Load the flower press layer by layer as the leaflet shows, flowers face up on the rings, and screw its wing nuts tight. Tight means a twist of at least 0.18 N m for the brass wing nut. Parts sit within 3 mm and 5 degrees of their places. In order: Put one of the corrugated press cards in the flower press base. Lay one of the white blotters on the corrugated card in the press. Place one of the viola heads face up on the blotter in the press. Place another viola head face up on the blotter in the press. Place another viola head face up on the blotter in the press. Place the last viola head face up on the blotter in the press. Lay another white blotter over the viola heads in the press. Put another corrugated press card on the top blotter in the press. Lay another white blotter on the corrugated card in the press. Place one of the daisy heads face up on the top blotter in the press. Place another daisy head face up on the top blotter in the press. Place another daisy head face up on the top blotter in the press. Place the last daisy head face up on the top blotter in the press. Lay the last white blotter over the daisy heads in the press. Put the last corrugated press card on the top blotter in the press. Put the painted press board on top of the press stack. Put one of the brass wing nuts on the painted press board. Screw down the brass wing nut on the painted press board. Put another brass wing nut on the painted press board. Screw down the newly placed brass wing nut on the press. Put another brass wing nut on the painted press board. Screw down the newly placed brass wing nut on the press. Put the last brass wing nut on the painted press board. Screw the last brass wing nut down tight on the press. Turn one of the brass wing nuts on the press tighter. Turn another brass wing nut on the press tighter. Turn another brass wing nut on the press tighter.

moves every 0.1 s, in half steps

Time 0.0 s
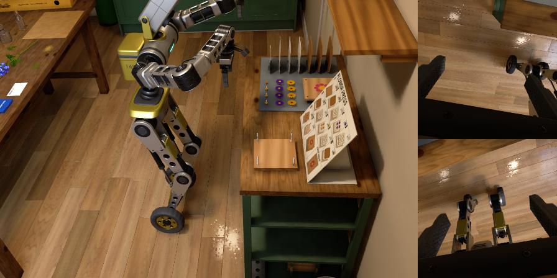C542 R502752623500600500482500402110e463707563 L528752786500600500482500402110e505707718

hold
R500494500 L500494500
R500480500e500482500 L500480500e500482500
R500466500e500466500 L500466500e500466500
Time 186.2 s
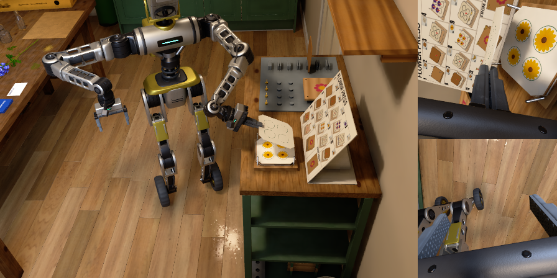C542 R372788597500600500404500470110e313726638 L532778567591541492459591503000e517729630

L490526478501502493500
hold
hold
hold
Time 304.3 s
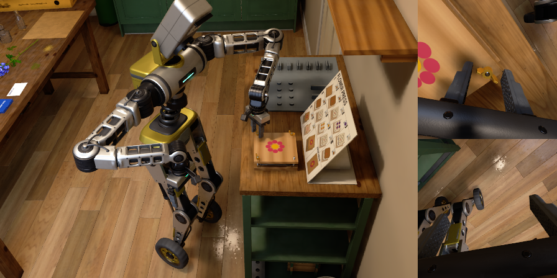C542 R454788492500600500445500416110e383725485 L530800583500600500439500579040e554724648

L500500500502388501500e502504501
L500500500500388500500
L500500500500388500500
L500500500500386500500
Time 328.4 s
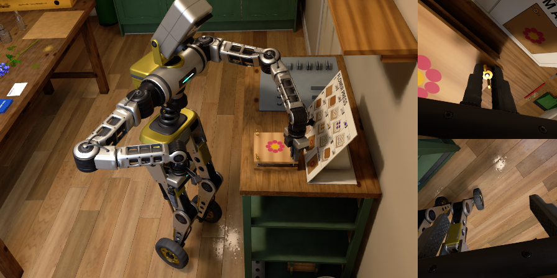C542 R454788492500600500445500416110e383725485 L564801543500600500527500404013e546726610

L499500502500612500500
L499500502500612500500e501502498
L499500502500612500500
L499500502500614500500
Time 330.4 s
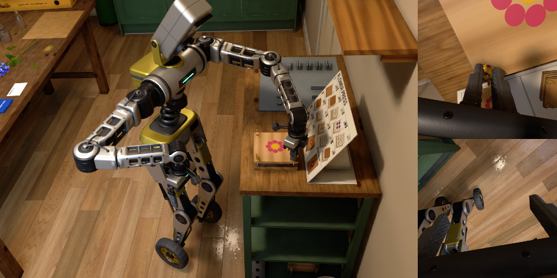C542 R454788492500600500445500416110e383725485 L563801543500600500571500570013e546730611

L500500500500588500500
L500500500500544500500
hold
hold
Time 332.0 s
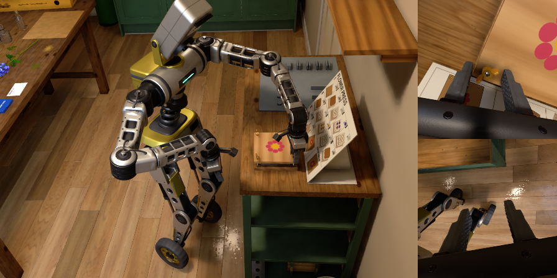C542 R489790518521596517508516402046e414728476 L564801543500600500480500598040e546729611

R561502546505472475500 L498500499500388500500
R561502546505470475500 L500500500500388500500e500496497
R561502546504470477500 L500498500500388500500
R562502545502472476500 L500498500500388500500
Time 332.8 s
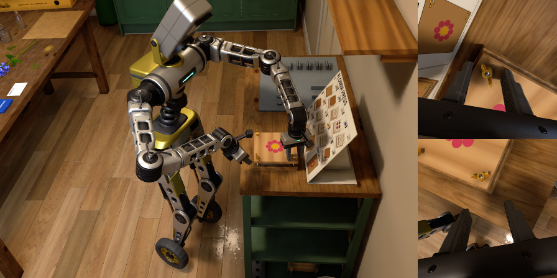C542 R516791538543583535552509415046e434733478 L563801543500600500404500472040e546728610

R558508544500480479500e568452513 L502500501500400500500e500494497
R566516548498482480500e579474525 L499500502499394502500
R562528547499488486500e569508527 L498498499500390500500
R547536537e555522525 L500500500500388500500
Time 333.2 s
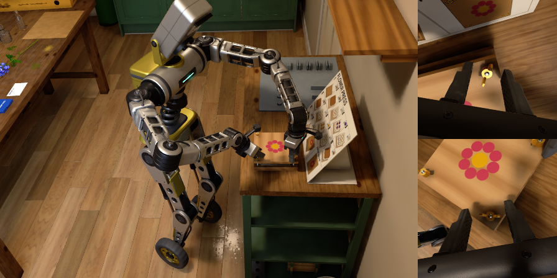C542 R529794548549577540563500423046e449728483 L563801543500600500452500412040e546726610

R526534522501500498500 L501500498500386500500
R511528509 L502500501500386500500
R502518501 L500498500500388500500
L500500500500388500500e498490499
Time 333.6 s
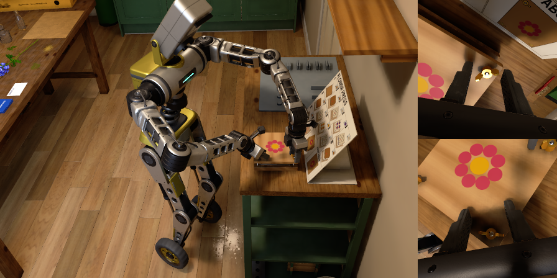C542 R533800551550576541564500423046e454732485 L563800543500600500534500406040e546726610

L500500500500388500500
L501500498500386500500
L500502500500386500500
L500500500500388500500e501490498
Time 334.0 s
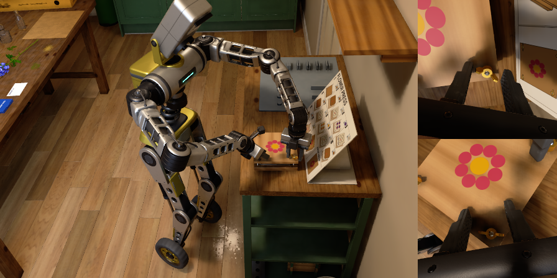C542 R533800551550576541563500423046e454732485 L564801543500600500593500463040e545725609

L500500500500418500500
L500500500500462500500
L500500500
hold
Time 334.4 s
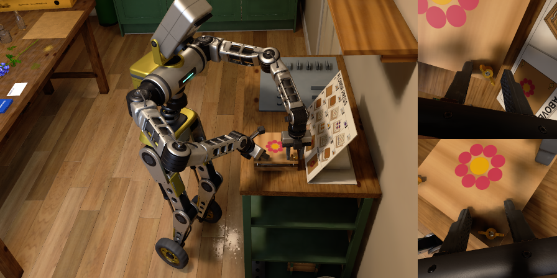C542 R533800551550576541563500423046e454732485 L563801543500600500600500500040e545724609

hold
R498508499
R498512499
R498516499
hold
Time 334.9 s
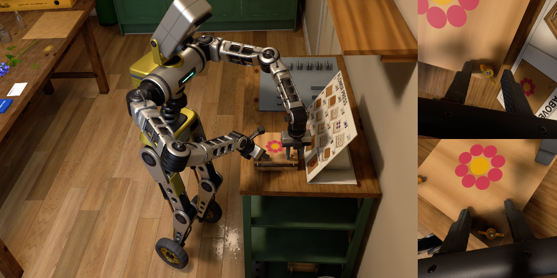C542 R533800551550576542563500423046e453732485 L563800543500600500600500499040e545724609

R498518499
hold
hold
L501500498500500500460
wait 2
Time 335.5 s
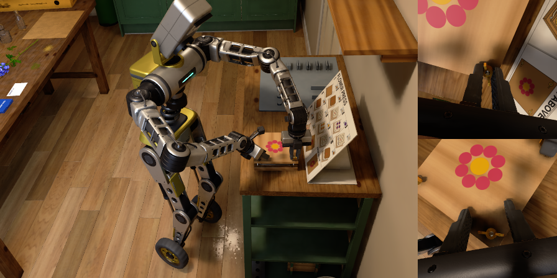C542 R533800551551576542563500423046e453732485 L564800543500600500600500500013e545724609

hold
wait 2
L500502500500546500500
L500502500500592500500
L500502500500610500500e502502501
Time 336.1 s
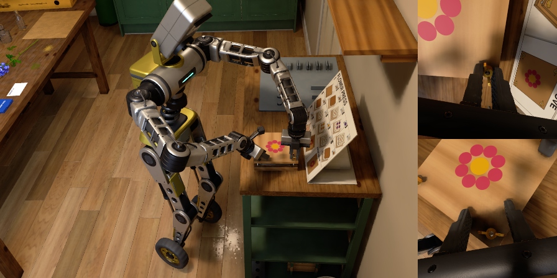C542 R533800551551576542563500423046e453732485 L563800543500600500597500477013e546725609

L500502500500610500500
L500502500500610500500
L501502498500610500500
L501502498500612500500e500504503
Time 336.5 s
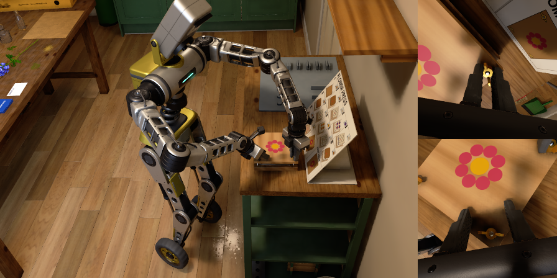C542 R533800551550576542563500423046e453732485 L563800543500600500540500408013e546726610

L501502498500612500500
L501502498502610501500
R498520499 L501502498502610501500e498502496
L501502498500612500500
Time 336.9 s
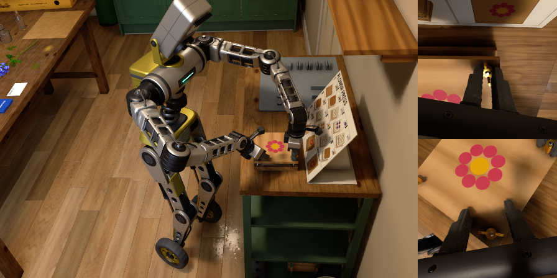C542 R533800551551576542564500423046e453732485 L563800543500600500459500409013e546727610

L501502498500612500500
R498518499 L500502497500610500500
L501502496500610500500e498500499
L500502497500612500500
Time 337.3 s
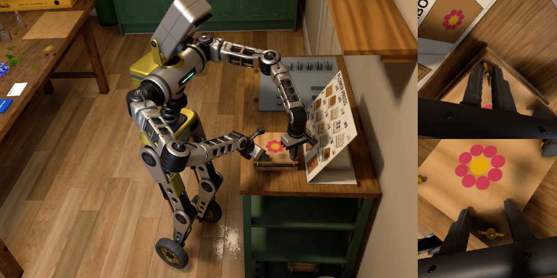C542 R533800551550576542564500423046e453732485 L563800543500600500405500468013e546728611

L500502497500612500500
L500502497500610500500e500502500
L500502497500610500500
L500502497500612500500
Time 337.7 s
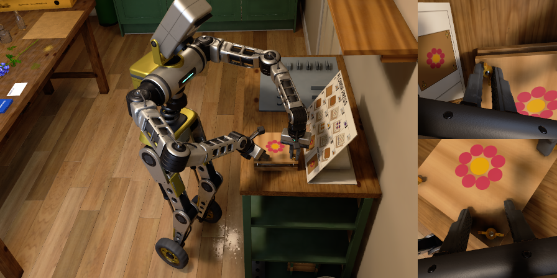C542 R533800551550576542564500423046e453732485 L564800543501600500412500548013e546728611

L500502497500612500500e500502500
L498502496500612500500
L498502496502612501500
L498502496500610503500e498502496
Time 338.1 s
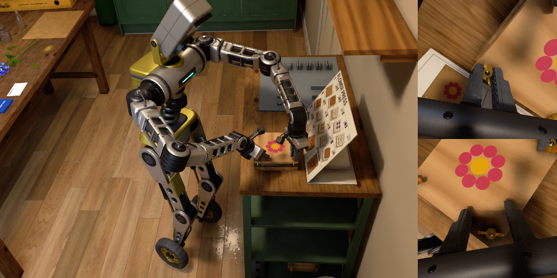C542 R533800551550576542564500423046e453732485 L564800543501600500477500597013e546729611

L498502499499606502500
L498502499499582502500
L498502499500556500500
L498502499500544500500
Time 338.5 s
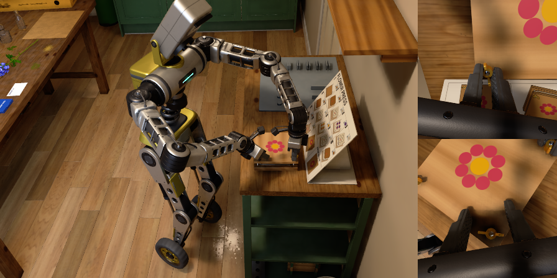C542 R533800551550576542564500423046e453732485 L564800543501600500537500593013e546730611

L498502499502542501500
L498502499502542501500
L498504499500540500500e500496497
L498504499499540502500
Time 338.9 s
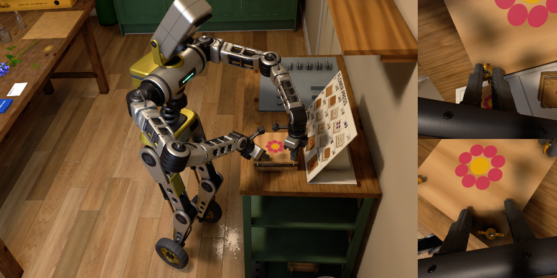C542 R533800551550576542564500423046e453732485 L564800543501600500560500580013e546730611

L498504499500542503500
R497520500 L498504499502542501500
L498504499500540500500
L498504499500540500500
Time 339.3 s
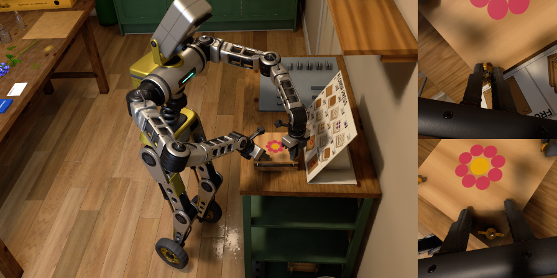C542 R533800551551575542563500423046e453732485 L564800543501600500584500555013e546730611

L498504499502538501500
L498504499502524501500
L498504499499510502500
hold
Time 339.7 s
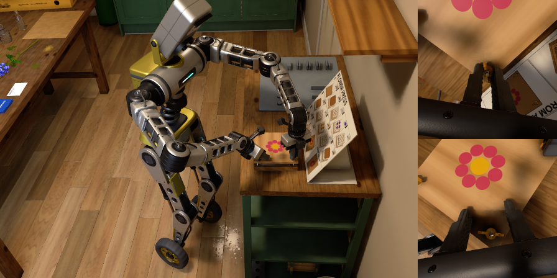C542 R533800551551575542563500423046e453732485 L564801543500600500592500539013e546730611

hold
L501502498500500500500
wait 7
L501502498500500500527
hold
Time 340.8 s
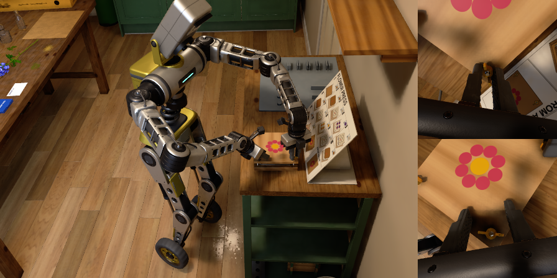C542 R533800551551575542563500423046e453732485 L564801543500600500592500538015e546730611

hold
hold
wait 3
L502502501502470501500
L502502501502424501500
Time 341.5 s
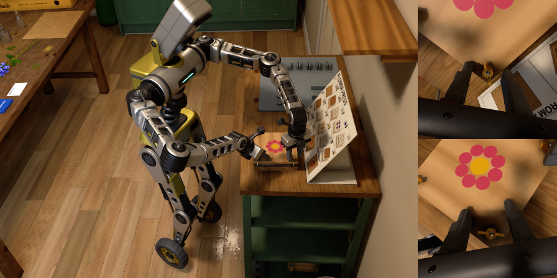C542 R533800551551575542563500423046e453732485 L564801543500600500591500541040e546731611

L500502500500396500500
L500502500500390500500e500498503
L500502500500388500500
L501502498500388500500e499492502
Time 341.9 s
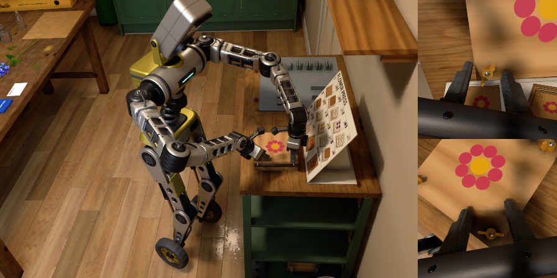C542 R533800551551575542563500423046e453732485 L563801543500600500529500596040e546731611

L500502500500388500500
L503502500500388500500
L502502501500388500500
L503502500500388500500e500494497
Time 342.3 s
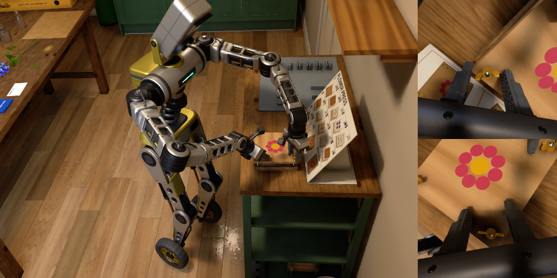C542 R533800551551575542563500423046e453732485 L563801543500600500457500590040e546731611

L500502500500388500500
L501500498500386500500
L502502501499386502500
L502502501499388502500e502494501
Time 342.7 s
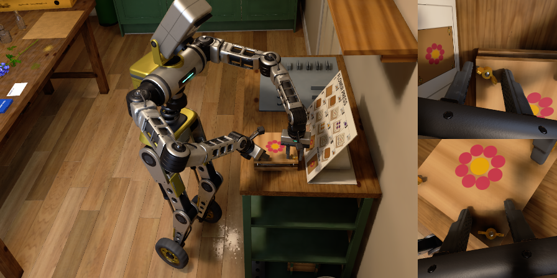C542 R533800551551575542563500423046e453732485 L563801543500600500402500518040e546730611

L503502500500388500500
L501500498500388500500
L500502500500388500500
L502502501500388500500e500494500
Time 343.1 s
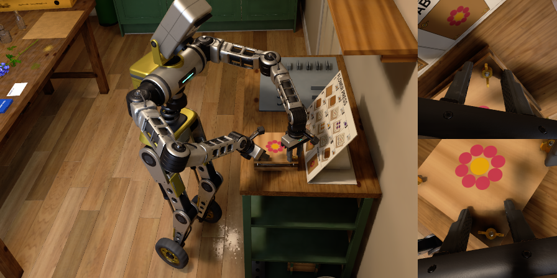C542 R533800551551575542563500423046e453732485 L563801543501600500421500439040e546730611

L501502498500388500500
L501500498499388502500
L500502500499388502500e500496503
L502502501500388500500
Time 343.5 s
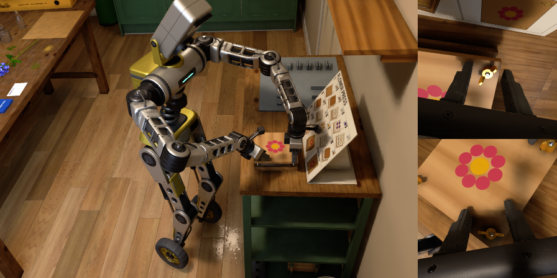C542 R533800551551575542563500423046e453732485 L563801543500600500493500400040e546729611

L501502498500388500500
L503502500500388500500e500498497
L503502500500388500500
L503500500500386500500e499490502
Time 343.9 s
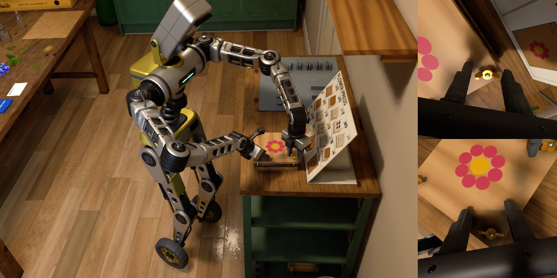C542 R533800551551575542563500423046e453732485 L564801543501600500569500428040e546728610

L502500501499386502500
L500502500500388500500
L500504500500418500500
R497518500 L501502498500462500500
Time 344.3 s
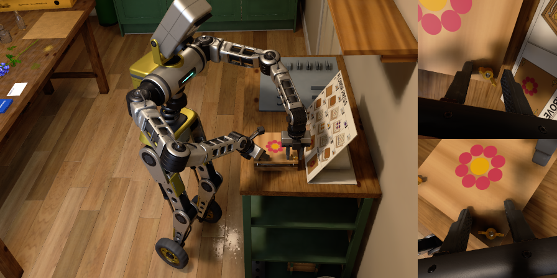C542 R533800551551575542563500423046e453732485 L563801543500600500600500496040e546728610

hold
hold
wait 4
L503502500
hold
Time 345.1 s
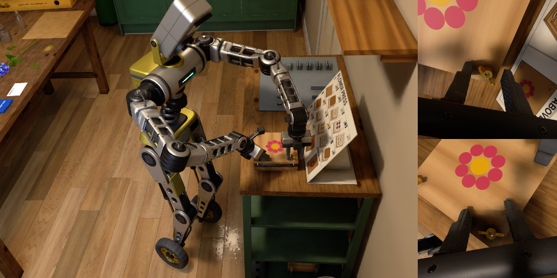C542 R533800551551575542563500423046e453732485 L564801543500600500600500500040e546728610

hold
L501500498500500500460
hold
hold
